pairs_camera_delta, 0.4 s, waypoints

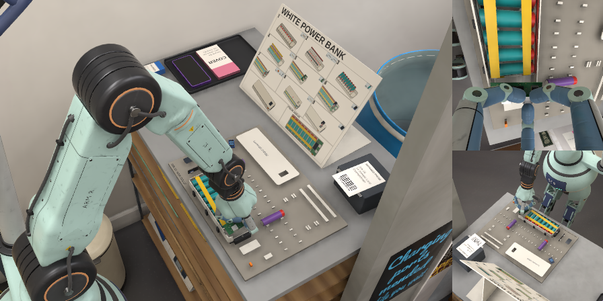R 44 171 1195, 21 55 80, 98 -13 -17, 11, tips 0 -12 133, 10 6 132, -14 9 133. Base. Camera 1062, 0 -67 -74

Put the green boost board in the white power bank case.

position x=-1 y=+6 z=+6 grip=-11 thumb thumb_x=+0 thumb_y=+5 thumb_z=-3 index index_x=-4 index_y=-2 index_z=-3 middle middle_x=+4 middle_y=-4 middle_z=-3 | base forward=+0 left=+0 turn_left=+0.0
